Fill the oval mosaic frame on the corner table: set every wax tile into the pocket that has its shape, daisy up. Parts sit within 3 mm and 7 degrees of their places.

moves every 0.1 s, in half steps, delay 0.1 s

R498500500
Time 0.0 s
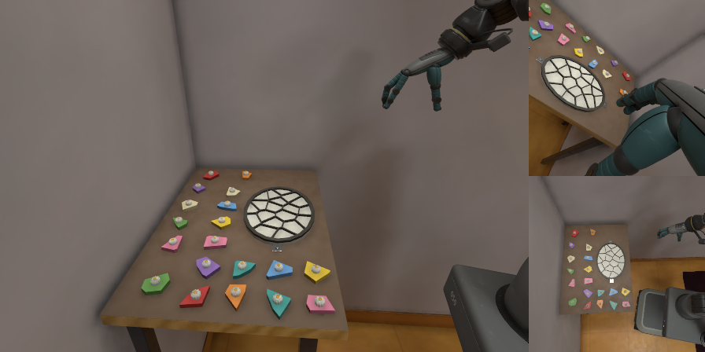C528 R579537400500600500405500530080t513490603i518589604m503590605e631500323

hold
R498502500e502490500
Re504480499
Re504470499
Re506464499
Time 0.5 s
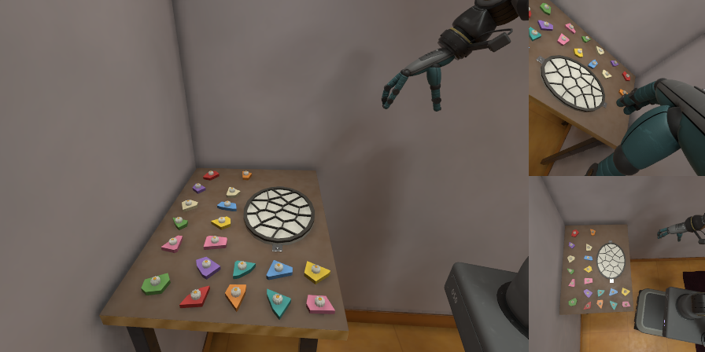C528 R578537400500600500405500530080t513490603i518589604m503590605e631499322

Re504460499
Re504458501
Re504460501
R498498500e502466501
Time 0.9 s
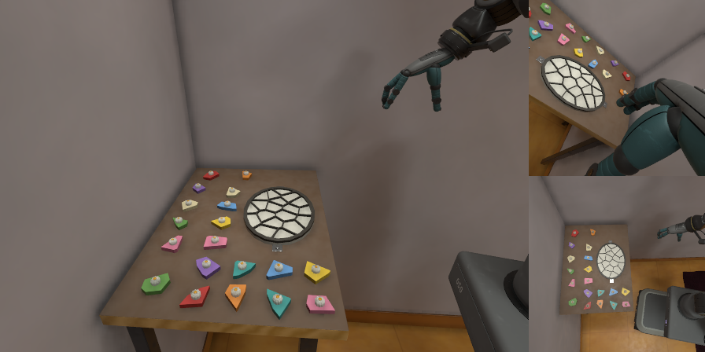C528 R579537400500600500405500530080t513490603i518589604m503590605e632492322

Re502474501
hold
hold
hold
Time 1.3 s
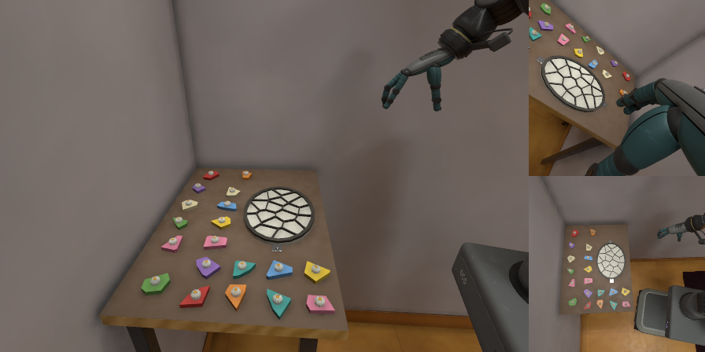C528 R578537400500600500405500530080t513490603i518589604m503590605e632487323

hold
B501499501
B504493504
B510482510
B517470516
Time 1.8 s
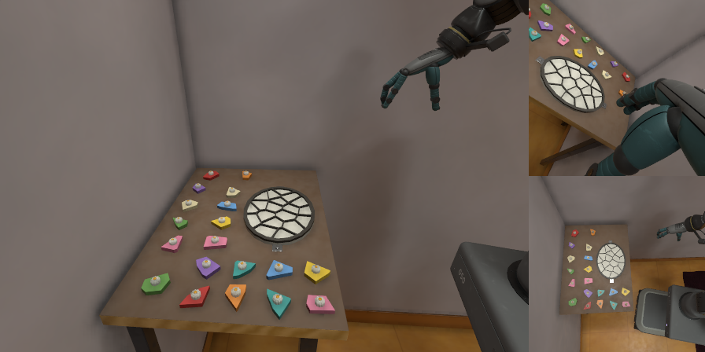C528 R577537401500600500404500529080t513490603i518589604m503590605e632487324

B523461522
B527453527
B531448530
B532446531
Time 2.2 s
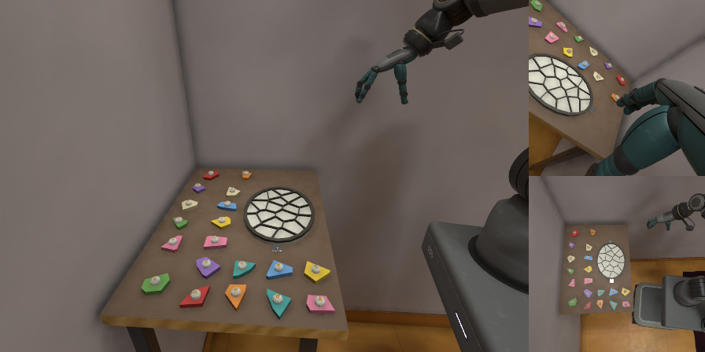C528 R567537418500600500403500523080t513490603i518589604m503590605e627487342

B532447530
R498500500 B529450528
B526456525
B521465521
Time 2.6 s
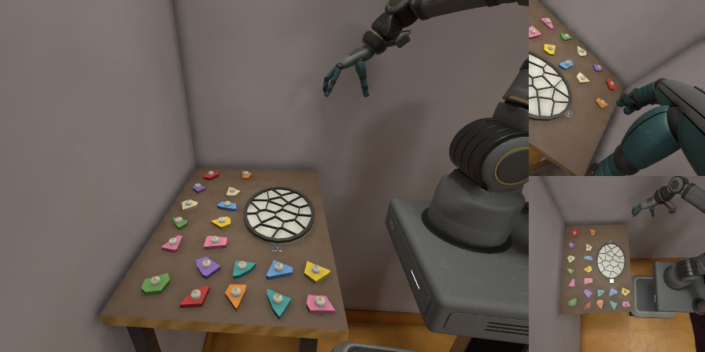C528 R552537438500600500401500514080t513490603i518589604m503590605e619487367

B514476515
B507487507
hold
hold
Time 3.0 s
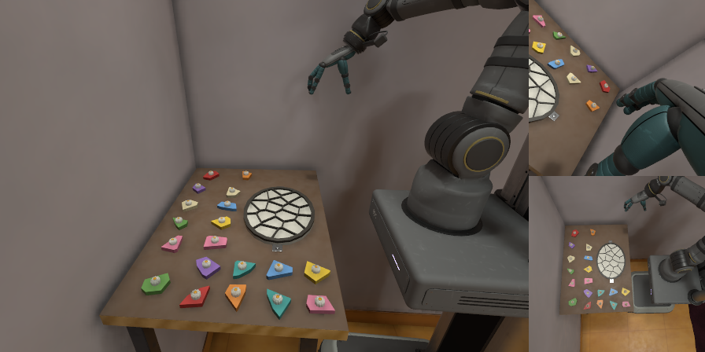C528 R545537446500600500401500510080t513490603i518589604m503590605e613487380

hold
hold
hold
Rm500499500
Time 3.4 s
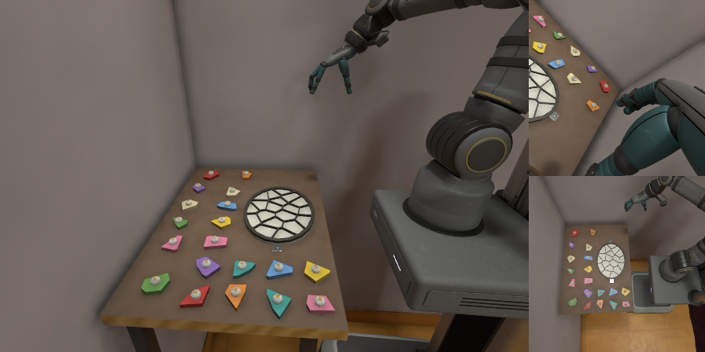C528 R545537445500600500401500511080t513490603i518589604m503590605e613487380

Ri498500500m500484499
Ri496500500m500463488
Ri496500500m501453468
Ri497500500m502464463
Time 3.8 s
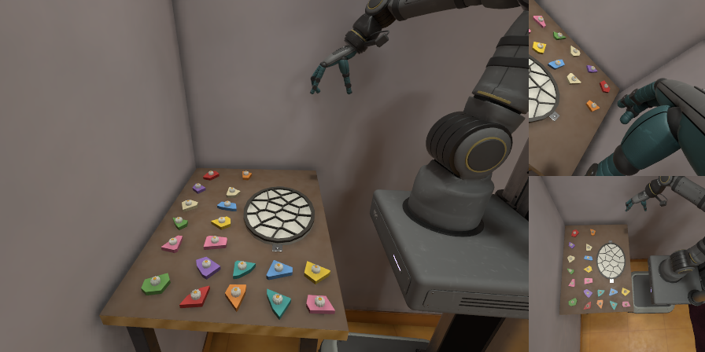C528 R545537445500600500401500511068t513490603i515589604m504553593e613487380

Rm501483472
hold
Rm500498494
Rm500500496
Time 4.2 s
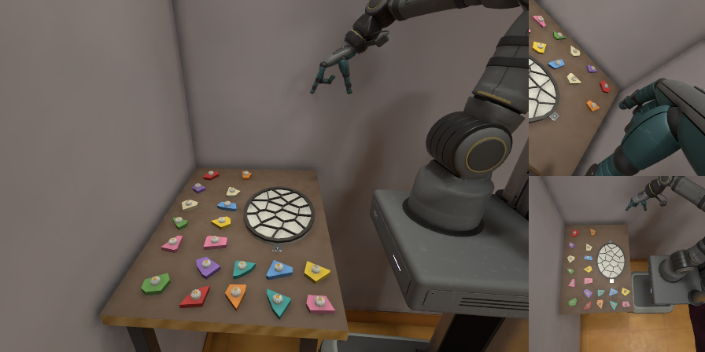C528 R545537445500600500401500511060t513489603i513589604m505536565e613487380

R494502499
R475510500498506499500
R442524499495514497500
R405542495495526495500
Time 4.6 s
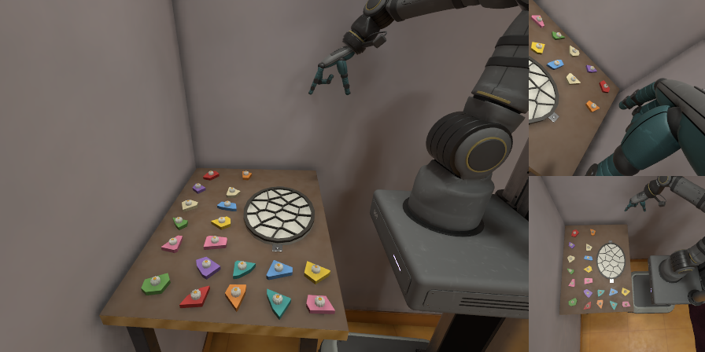C528 R543538445500600499401500513060t513489603i513589604m505537563e612486380

R375562490495534495500
R361580483497542497500
R360592479500546498500
R371598474502548501500
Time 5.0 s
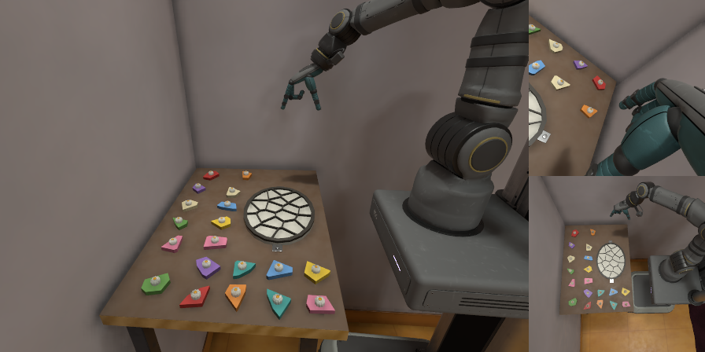C528 R521549443503600496406504533060t513489603i513589604m505537563e596483380

R392594476505544503500e391514472
R417582478507538504500e408518468
R445562484509528504500e431516469
R469536491507518503500
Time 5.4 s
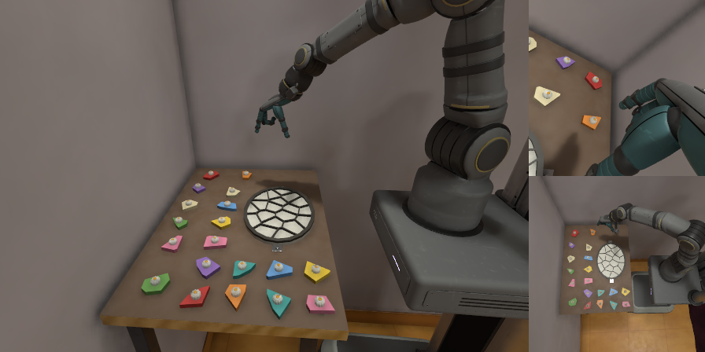C528 R502567438501600498419502558060t513489603i513589604m505537563e573486374

R487516495
hold
hold
R493506506t500501500i500499500
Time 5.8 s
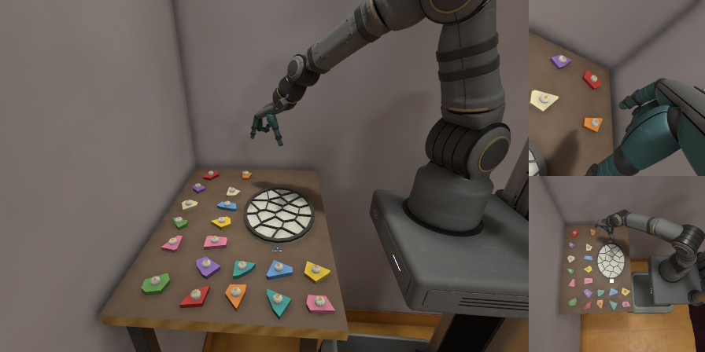C528 R500569438500600500421500561060t513489603i513589604m505537563e571487373

R482512512500502500500t500506501i500494501
R468524520t500509499i500489497
R456532524500504500500t500512494i500485489
R445542529500504500500t500513488i500487487
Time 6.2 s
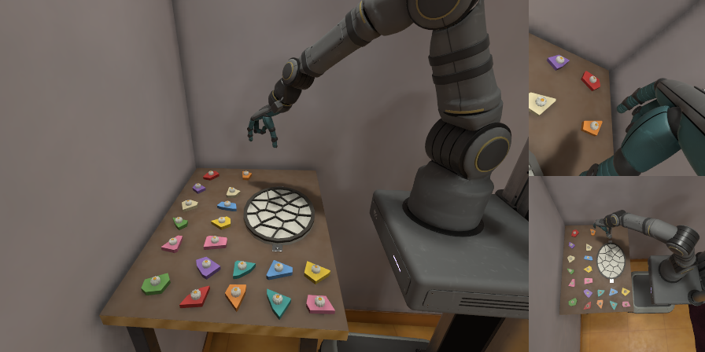C528 R497571440501600500421501562048t513497604i513579604m505537563e567488374

R438550533500506500500t500511488i500490490
R432552534500506502500t500511492i500490496
R430554535500506502500t501511496i501491499
R430552537500506502500t501509499i501495500
